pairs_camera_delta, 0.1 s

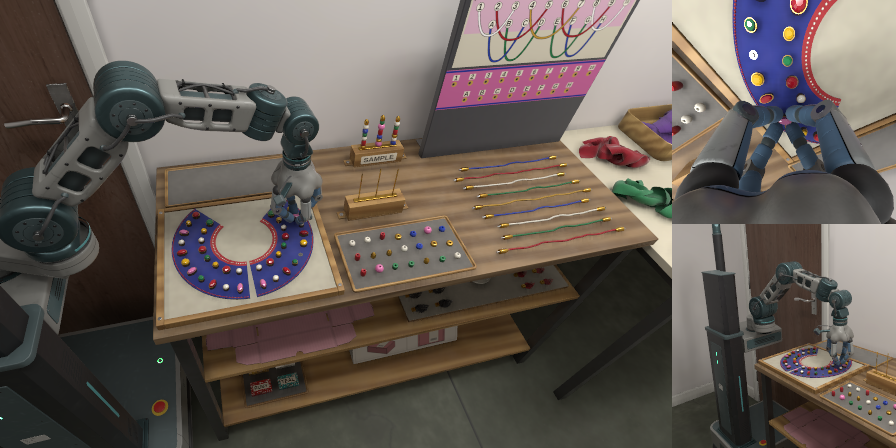R -93 -25 991, -7 66 74, -46 -68 56, 13, tips 0 -15 158, 17 0 158, 0 16 158, -15 0 157. Base. Camera 787, 7 -67 -74

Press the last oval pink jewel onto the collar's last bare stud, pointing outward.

position x=+8 y=+36 z=-31 rotation rx=-0.3 ry=-1.3 rz=-1.2 grip=-13 thumb thumb_x=+0 thumb_y=+3 thumb_z=-1 index index_x=-2 index_y=+0 index_z=-1 middle middle_x=+0 middle_y=-4 middle_z=-1 ring ring_x=+1 ring_y=+0 ring_z=-1 | base forward=+0 left=+0 turn_left=+0.0
